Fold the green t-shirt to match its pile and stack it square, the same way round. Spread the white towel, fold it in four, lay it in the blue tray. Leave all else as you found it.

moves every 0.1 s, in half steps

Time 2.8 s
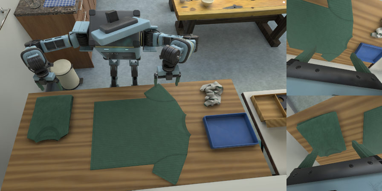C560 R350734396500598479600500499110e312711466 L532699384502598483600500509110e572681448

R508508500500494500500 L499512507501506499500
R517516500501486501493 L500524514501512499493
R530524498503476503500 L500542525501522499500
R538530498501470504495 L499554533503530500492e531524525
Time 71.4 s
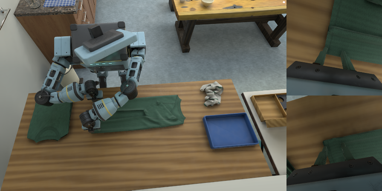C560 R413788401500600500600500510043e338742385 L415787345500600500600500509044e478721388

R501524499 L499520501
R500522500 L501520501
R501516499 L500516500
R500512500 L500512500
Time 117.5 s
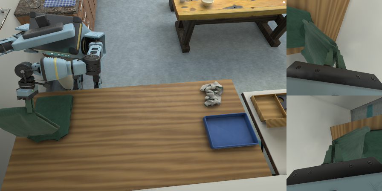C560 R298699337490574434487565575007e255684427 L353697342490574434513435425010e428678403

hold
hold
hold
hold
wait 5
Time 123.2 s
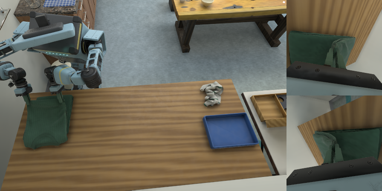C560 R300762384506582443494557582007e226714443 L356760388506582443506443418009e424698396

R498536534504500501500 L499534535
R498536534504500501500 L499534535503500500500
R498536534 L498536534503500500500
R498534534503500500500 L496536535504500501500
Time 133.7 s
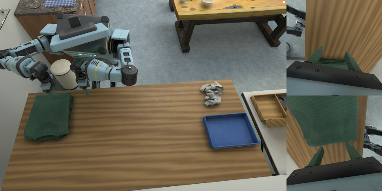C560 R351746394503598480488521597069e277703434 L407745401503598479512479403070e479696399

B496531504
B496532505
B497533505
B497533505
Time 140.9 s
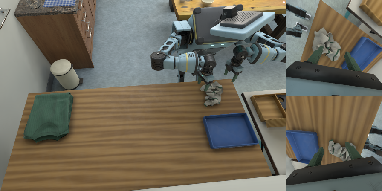C560 R604746410508598481466521592069e524703432 L656745429508598481533479408070e729696444

L499508504503506500497
L494518509504512501495
L492528514506520500500
L490536518508528500496
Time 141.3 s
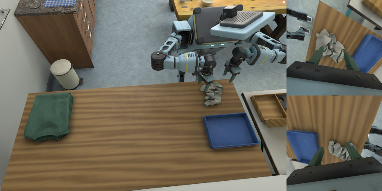C560 R604746410508598481466521592069e524703432 L655749432506598484522483404061e729699443

L489540520510530501500
L489538520510530501497
L489538520508530500500
L489540520508530500496
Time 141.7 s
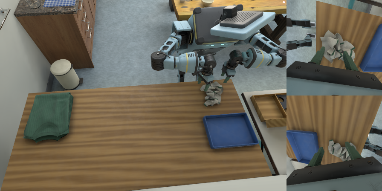C560 R604746410508598481466521592069e524703432 L652758436502599490499490401054e728705441

L489540520510528501500
L489540520510530501497
L490540521510530501500
L492538520508528500500
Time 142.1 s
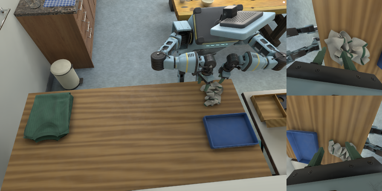C560 R604746410508598481466521592069e524703432 L650767440500600497477497403051e727712440

L493528513506522500500e497512497
L494518509504514501500
hold
hold
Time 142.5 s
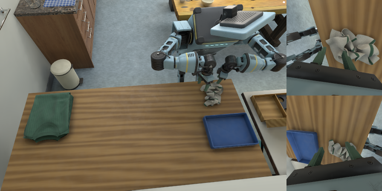C560 R604746410508598481466521592069e524703432 L649770442500600500468500405051e727714440

hold
L500500500
L503500500501500499497
R503500503501508499500 L511494500501496499500
R504502507503516500497 L525488497500490500500
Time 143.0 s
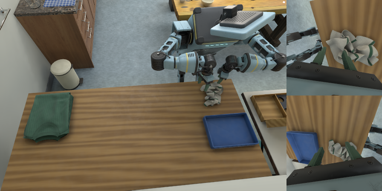C560 R604746410507598481470520593069e524703432 L651770442500600500470500405051e727714440

R509504511504524499500 L542482494500484500500
R514506514507532499497 L555478492500480500500
R517508517507536499500 L557476494500478500500
R519510518507536499500 L557476494500478500500
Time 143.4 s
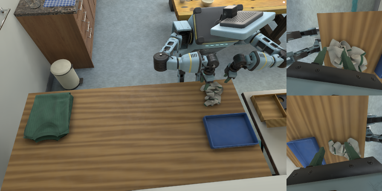C560 R607748414504599484494516599064e528702430 L663765440500600500485500401048e738712446

R520512520507536499500 L554476494500478500500
R520512520507536499495 L551478494500478500497
R523514520507536499500 L547482492501478499500
R524514521507536499500 L545482494501478499500e536484532
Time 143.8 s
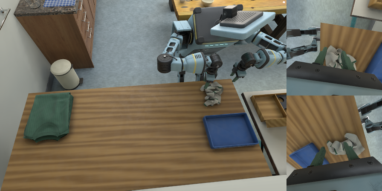C560 R612751418501599489522511597059e534703427 L674760439500600500502500400045e748710454

R526514522506536497500 L541484492499478499500
R529516522506536497495e530498487 L537484494499478499500
R529516522506536497500e528498488 L532486495500476500500
R529516522504536499500e531498488 L531488494500472500500
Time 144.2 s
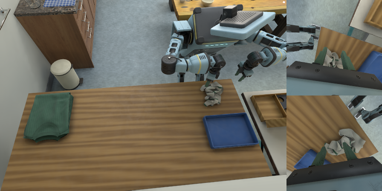C560 R618754423501600492548506588054e540702424 L682757438500600500520500402045e755708460

R530518524504536499500 L528490494501470499500
R534518525504536499497 L528490494501468499500
R537522525504536499500 L525492494500468500500
R537524525503536500500 L525492494500468500500
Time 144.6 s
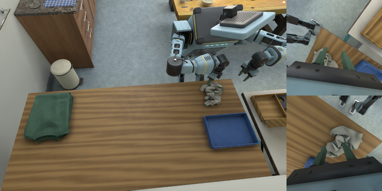C560 R626759429500600495570504571051e549703422 L688755436500600500544500410045e759707465

R541526526501538499500 L524492495500466500500
R544526529503538497497 L521492496500466500500
R546528531504536499500 L520492494500466500500
R547530529503536500500 L520492494499466499500
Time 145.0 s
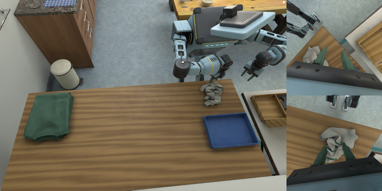C560 R636765435499600498587502548048e560706419 L693753435500600500566500425045e761707468

R550532529501538499500 L517494497499468499500
R551532531501536499497e557512497 L514496497500468500500
R551534533503536497500e557514499 L510498496500468500500e507490507
R551532533503536497500 L510498496500468500500
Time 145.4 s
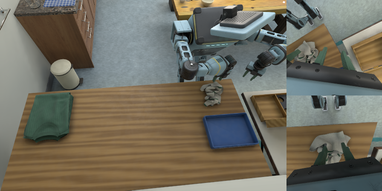C560 R647772442500600499598500522045e573709418 L696752434500600500582500443045e763706471

R538526524501526499500 L506498497500476500500
R524516515501516499500 L501500499500486500500
R511506506501508499500 L500500500500494500500
R504502501
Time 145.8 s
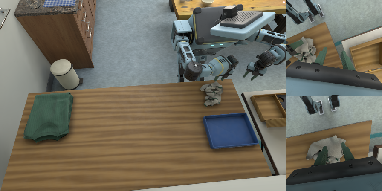C560 R652775445500600500599500511045e580712419 L696752434500600500588500452045e763705471

L500500500
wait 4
R499498499
hold
hold
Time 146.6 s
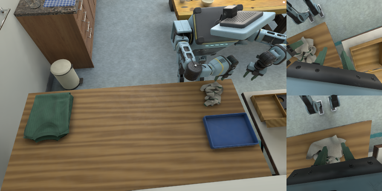C560 R652775445500600500599500511045e580712419 L696752434500600500588500452045e763705471

hold
R501516507500500494497
R504530513501500487500
R502536510
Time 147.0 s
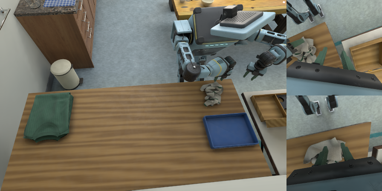C560 R652780446506600501599494511042e578715419 L696752434500600500588500452045e763705471

R500540503
R503538503
R501534504
R500528503
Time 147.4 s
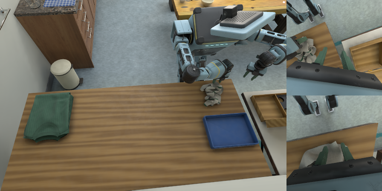C560 R652788447506600501599494511042e578720419 L696752434500600500588500452045e763705471

R500524500
R501518499e503504500
R500512500
R500508500
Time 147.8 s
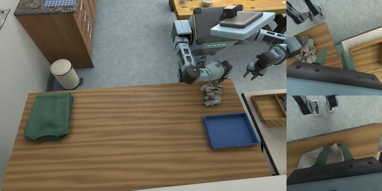C560 R652791447506600501599494511042e579722419 L696752434500600500588500452045e763706471

hold
R500502500
hold
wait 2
R500504500
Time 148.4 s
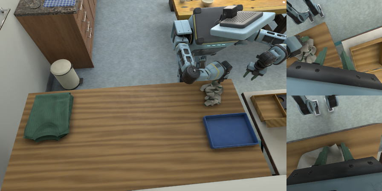C560 R652792447506600501599494511042e579722419 L696752434500600500588500452045e763706471

R500506500
hold
R500504500
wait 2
R497504500
R494504500501500499494
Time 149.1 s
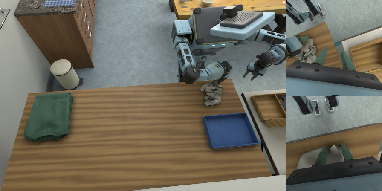C560 R652792447505600501599494511041e579723419 L696752434500600500588500452045e763706471

R493504499
R493504499500500500493
R492504500
R493504499500500500493
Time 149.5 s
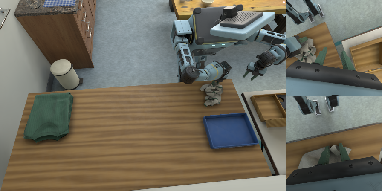C560 R651792447506600501599494511029e577723419 L696752434500600500588500452045e763706471

R493504499
R493504499499500499494
R492504500
R493504499501500499495
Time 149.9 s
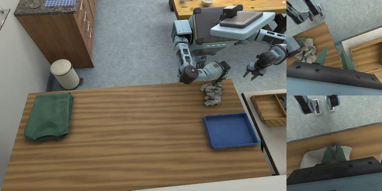C560 R650792447506600500599494511016e576723419 L696752434500600500588500452045e763706471

R491504497
R493504499
R494504500
hold
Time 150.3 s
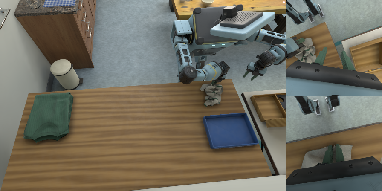C560 R648792447506600501599494511011e574723419 L696752434500600500588500452045e763706471

hold
R497504500500500500494
R497504500500500500494
R499504499500500500495
hold
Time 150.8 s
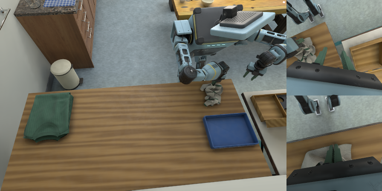C560 R648792447506600501599493511003e574723419 L696752434500600500588500452045e763706471

hold
hold
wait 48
R499492499500500503500
R497478500
